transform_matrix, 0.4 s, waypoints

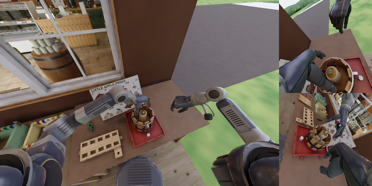R 408 -246 271, 10 -2 -99, 26 97 1, 14, tips 15 26 124, 15 67 125, 7 43 74, -10 40 66, -22 39 60. L 431 -35 262, -14 -13 -98, -66 75 0, 96, tips 16 12 123, 23 -105 124, 6 -106 125, -10 -40 66, -21 -39 59. Base. Camera 111 -3 800, 65 -2 -76, -2 -100 0
right matrix: -0.961 0.255 0.105 0.408 0.254 0.967 -0.022 -0.246 -0.107 0.006 -0.994 0.271; gripper: 0.014; thumb: 0.015 0.026 0.124; index: 0.015 0.067 0.125; middle: 0.007 0.043 0.074; ring: -0.010 0.040 0.066; little: -0.022 0.039 0.060
left matrix: -0.734 -0.664 -0.145 0.431 -0.650 0.748 -0.132 -0.035 0.196 -0.003 -0.981 0.262; gripper: 0.096; thumb: 0.016 0.012 0.123; index: 0.023 -0.105 0.124; middle: 0.006 -0.106 0.125; ring: -0.010 -0.040 0.066; little: -0.021 -0.039 0.059
base: 0.000 0.000 0.000

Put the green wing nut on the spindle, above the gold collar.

right matrix: -0.961 0.255 0.105 0.408 0.254 0.967 -0.023 -0.246 -0.107 0.005 -0.994 0.271; thumb: 0.015 0.026 0.125; index: 0.015 0.068 0.125; middle: 0.006 0.044 0.073; ring: -0.010 0.040 0.065
left matrix: -0.744 -0.654 -0.135 0.431 -0.643 0.756 -0.121 -0.007 0.181 -0.003 -0.983 0.272; gripper: 0.064; thumb: 0.015 -0.009 0.124; index: 0.024 -0.085 0.125; middle: 0.006 -0.086 0.125
